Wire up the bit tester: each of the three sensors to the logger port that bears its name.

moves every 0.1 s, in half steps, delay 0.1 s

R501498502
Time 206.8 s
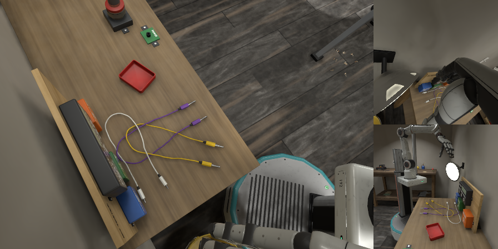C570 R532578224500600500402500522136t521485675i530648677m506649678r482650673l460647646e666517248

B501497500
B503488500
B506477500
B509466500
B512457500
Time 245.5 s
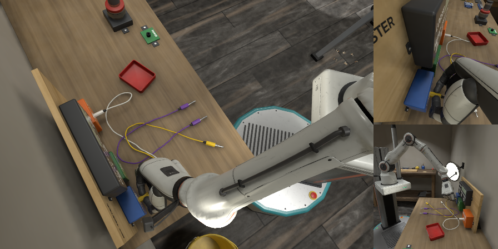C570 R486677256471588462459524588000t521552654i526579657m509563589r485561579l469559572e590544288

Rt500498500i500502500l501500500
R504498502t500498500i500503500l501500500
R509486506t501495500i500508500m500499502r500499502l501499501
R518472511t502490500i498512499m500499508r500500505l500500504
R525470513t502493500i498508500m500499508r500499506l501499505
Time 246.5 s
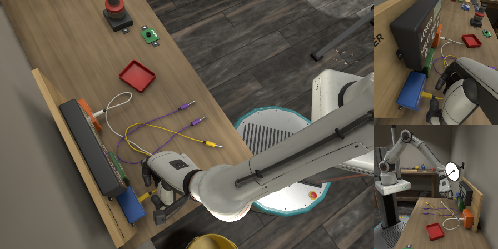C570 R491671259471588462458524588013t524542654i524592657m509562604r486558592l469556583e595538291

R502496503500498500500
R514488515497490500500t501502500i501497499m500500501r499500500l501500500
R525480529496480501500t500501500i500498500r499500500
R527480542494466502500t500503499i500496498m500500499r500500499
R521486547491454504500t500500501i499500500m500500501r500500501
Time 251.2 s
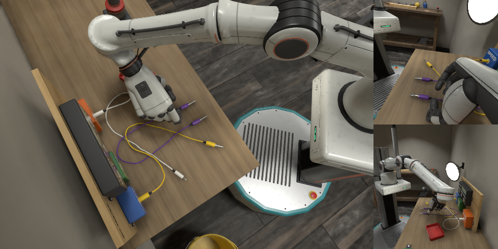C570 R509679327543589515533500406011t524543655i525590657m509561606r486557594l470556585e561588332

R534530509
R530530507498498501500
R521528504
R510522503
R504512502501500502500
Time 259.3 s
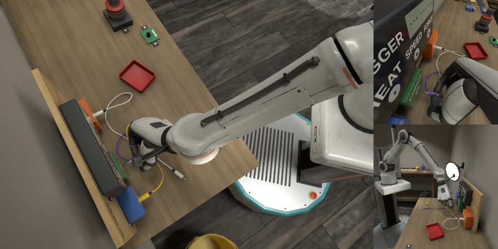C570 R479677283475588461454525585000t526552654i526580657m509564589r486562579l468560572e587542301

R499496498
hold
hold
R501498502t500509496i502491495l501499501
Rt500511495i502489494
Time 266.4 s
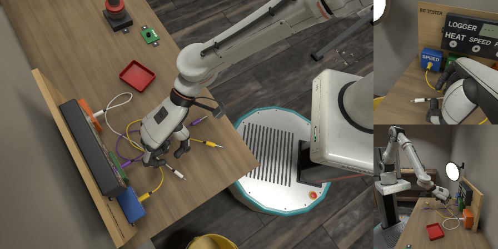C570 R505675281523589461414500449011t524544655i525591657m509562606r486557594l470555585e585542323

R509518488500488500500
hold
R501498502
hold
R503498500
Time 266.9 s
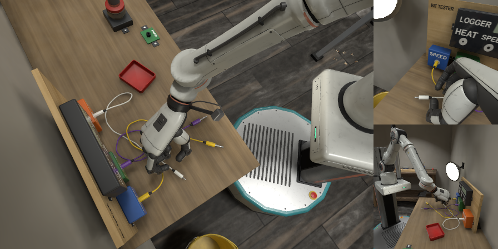C570 R506677279525589463417500444011t524544655i525591657m509562606r486557594l470555585e583544322

R508508491
R514520479
R517528472499502498500
R518530474
R514530482
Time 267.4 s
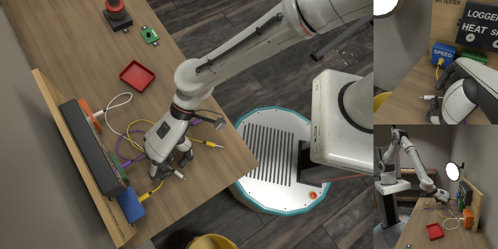C570 R509683274526589462417501445011t524544655i525591657m509562606r486557594l470555585e581546320

R508526491
R503514498i500499499
hold
hold
Rt500503500i500496500
Rt500504500
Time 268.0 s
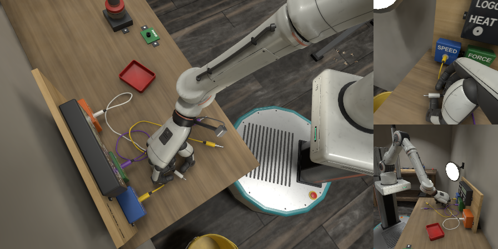C570 R510687273525589462416500445011t525544654i525590656m509562606r486557594l470555585e579548319

Ri500496500
Rt499503500i500496500
Ri500496500
Rt499502500i500496500
Rt499503500i500495500
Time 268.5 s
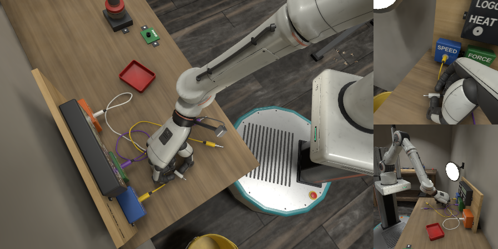C570 R510687273525589462416500445004t525548654i525585656m509562606r486557594l470555585e579548319

hold
Rt500503500i501495500
Rt500503500i501495500
Rt500503500i501495500
Rt499500500i500499499
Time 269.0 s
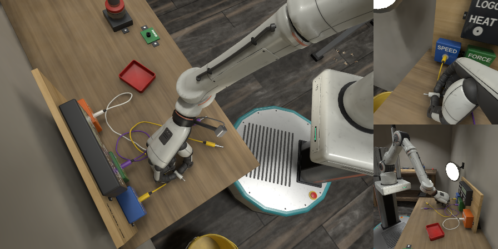C570 R510687273525589462416500445000t525551654i526580657m509562606r486557594l470555585e579548319

Rt500503499i500496498m500500496r500501497l501501497
Rm500499495r500500496l501501496
Rr500500496
Rt500503499m500500495r500500496l501501496
Rm500500495r500500496
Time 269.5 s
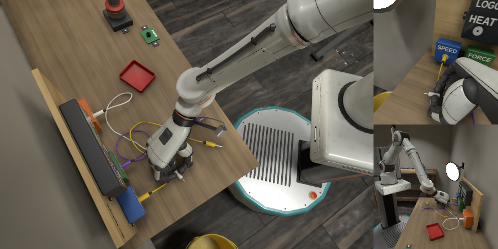C570 R510687273525589462416500445000t525551654i526579656m509561601r486557590l470556581e579548319

Rr500500496l500501497
Rm500500496r500501496l500500497
R503496500t500506497i501494497m500501497l500501497
R503482500t501511495i502489494r499502498
R503466500500502500500t502515493i503486492m500501498r499502498l500501498
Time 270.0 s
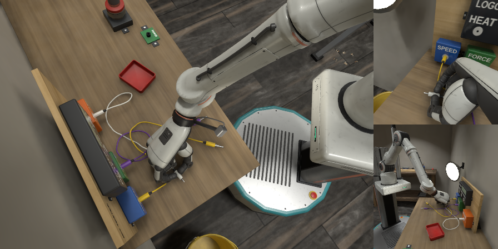C570 R510686273526589462416501445000t525552654i526579656m509562594r486558584l470558576e579548319

R503458500501504502500t501510496i502490496m500501497r499501497l500501497
R501458502503510500500t500507497i501493497m500501497r500501497
R497460502506520498500t500509496i501491495m500501497r500502498
R494464505510528497500t501511495i502489494r500502498l500500499
R492466503510532497500t501513494i502488493
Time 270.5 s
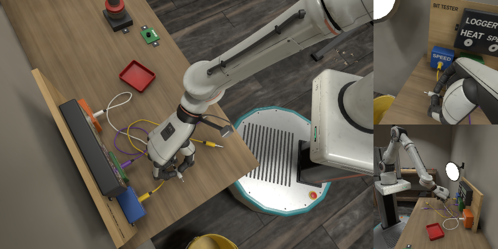C570 R508675273521590463409503458000t525553654i526578656m509563589r486561580l469559572e589538317

R491466504509536496500t502514493i503486492
R490468507508536497500t502516492i503485491
R489470506507536500500
R488470507507536500500
R488470507506536501500
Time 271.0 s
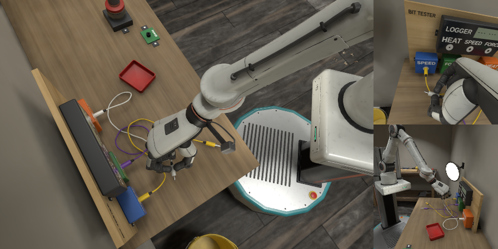C570 R505668274511592463401507489000t525553654i526578656m510564589r486561579l469559572e598531314

R488470507504536502500
R489470506504536502500
R486470508505536504500
R488472507505536504500
R486472505504536505500
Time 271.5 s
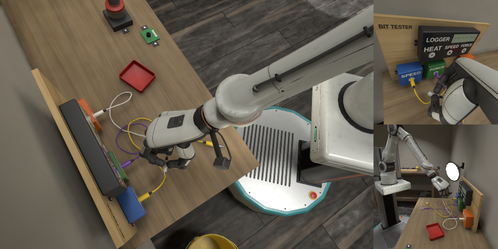C570 R500660276497594465403505524000t525553654i526578656m510564589r486561579l469559572e606526311

R484470505502536506500
R484472505502536506500
R484474505502536503500
R482476503500536500500
R481478502499536498500
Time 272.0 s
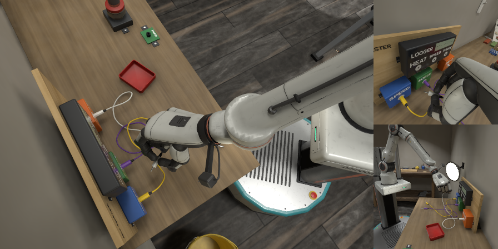C570 R494652278481593470419502558000t525553654i526578656m510564589r486561579l469559572e610525306

R480482500498538497500
R479484499496536495500
R476488495494534495500
R477494493494530495500
R474500489495522496500
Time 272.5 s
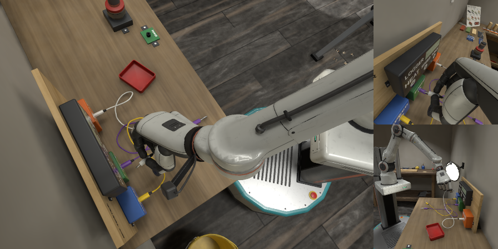C570 R487649277475593473443508582000t525553654i526578656m510564589r486561579l469559572e605529301

R477502490496514498500
R488500494
hold
Rt501513494i503488493m500501499
Rt500508496i501492496r499501499l500501499
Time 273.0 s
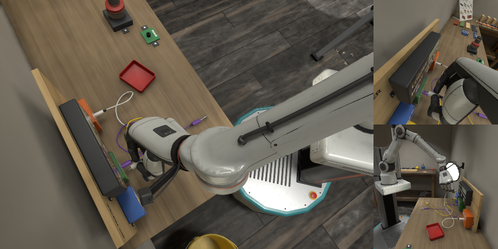C570 R484649275474593473448510585000t525553654i527578657m509564589r486561579l469559572e602531300

R500498500498502501500t500507497i501493496l500501500
R495500496496506505500
R491500494496508508500
R487500492496506508500
R487498492496504505500
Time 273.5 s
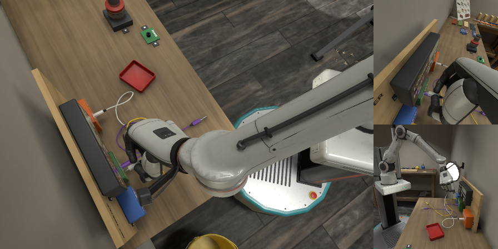C570 R482650274470591472452510587000t525553655i526578657m509564588r485561579l468560572e601532299

R487498492
R490498493
hold
R500494500i501492496m500500501l501499500
Rt501509496i501491495
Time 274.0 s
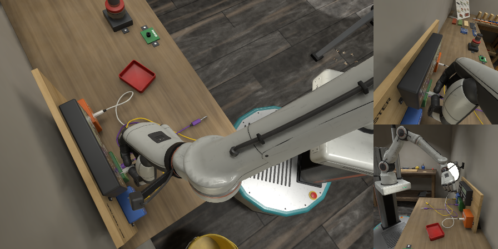C570 R479650272468591472452511587000t524553655i526578657m509564588r485561579l468560572e599534298

Rt502511495i502489494
Rt502513494i502488493
Rt503519490i504482489r500500501l501500501
Rt504525486i505477485m500499500
R499496498500502500500i505476484
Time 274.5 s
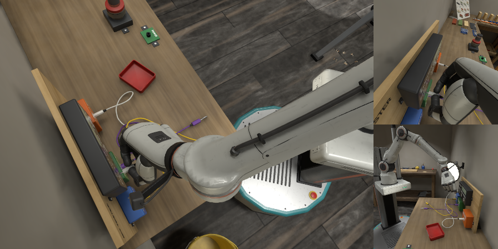C570 R479650272468590472452511587000t524553654i526578657m509564589r485561580l469559572e599533298

R493496498500504500500t504526485i505475484
R489496496500504500500r500500499
R488496494500504500500i505475483
R490496493500506500500
R488496494498506501500
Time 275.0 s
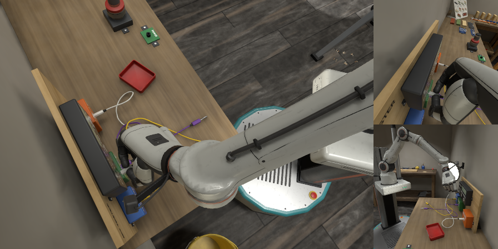C570 R477650271468591473456511589000t522554654i526578657m510564589r486561579l469559572e597535296

R485496494498506501500
R484496492500506500500
R484496492
R480496490501504502500
R481498492
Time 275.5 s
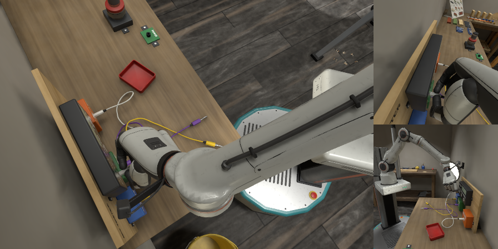C570 R475650270466591475460510591000t520554654i526578657m510564589r486561579l469559572e595537294

R485498494498502501500
hold
hold
R493498500500494500500
R502498506500490500500
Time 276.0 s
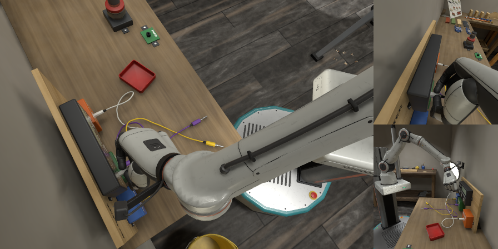C570 R475650270466590475461511591000t520554654i526578657m510564589r486561579l469559572e595537294

R504498505500492500500
hold
hold
R500498503t505519490i504481488
Rt502507497i501493497
Rt500499500i500501500
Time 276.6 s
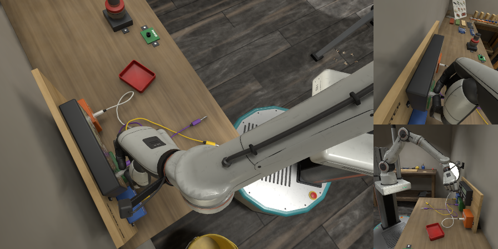C570 R476650270467590473456511589000t521554654i526578657m510564589r486561579l469559572e596536296

hold
Rt500498500i500502500
R505498504t501498500i500503500
R510486507t501494500i499507500m500499503r500499502l500499502
R518474511t503488500i499511499m500499508r500500505l500500504
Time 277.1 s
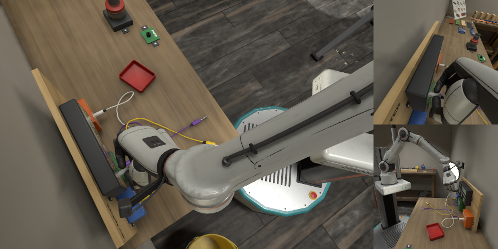C570 R476649271467590473457511589002t521550654i526583657m510563590r486561580l469559573e597535296

R525468516t503492500m500499508r500498505l500499505
R528474517m499500509r500497509l502496506
R517486510m499500508l502497507
Rm500500506r500501505
Rm500500503r500500503
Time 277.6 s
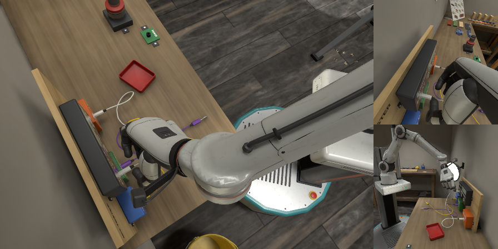C570 R480644273467590473456511589014t524542654i525592656m509562603r486558591l470556582e602531299

Rm500500502r500500502l500500502
R505496504500498500500r500499502
R517494512500490500500t501503499i500497499m500499500r500499501
R528494524502478499500t501501500i500498500m500500501r500499501
R533498530503464500500t501504499i500496499m500500499r500500499l501500499
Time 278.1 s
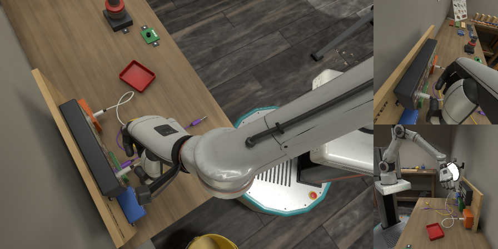C570 R483643275470591471449510586011t524543654i525590656m509561605r486557593l469555584e605528301

R530504530504454502500t501508498i501493497m500500496r500500496l501501496
R526510528502450503500t500499501i500500501m500500501r500500501l501500500
R525512529504450505500i499503501r500500502l500500502
R525514529504450505500i499504502m500501503
R525514529503450508500l500500501
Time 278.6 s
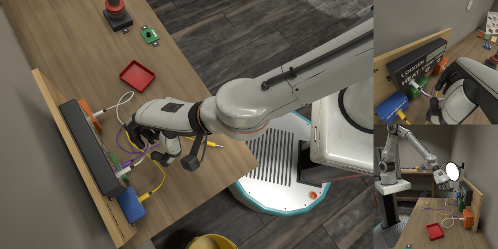C570 R490646282481591464418506558010t525544655i525590656m509561605r486557594l470556584e611524309

R523516533501452512500
R524518535500452513500
R524522535496450511500
R525524536494450509500
R526528538490450507500
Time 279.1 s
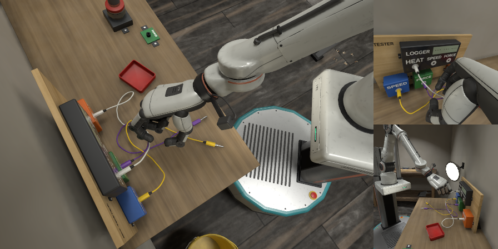C570 R497652291492590457401496509012t525543655i525590657m509562605r486557594l470556585e608525319

R523526537486452505500
R521528537487450502500
R520526533490450503500
R517524530491450502500
R515522526492450503500
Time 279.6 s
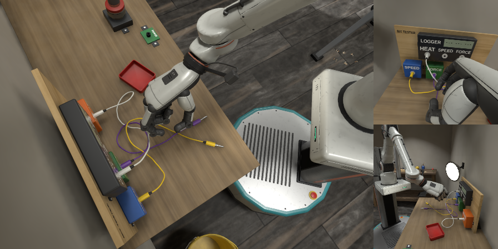C570 R503659299511586450407491463012t525543655i525590657m509562605r486557594l470556585e594535332

R515522524495450504500
R513520520498450504500
R513516518501448504500
R511516514504450505500
R511516512505450504500
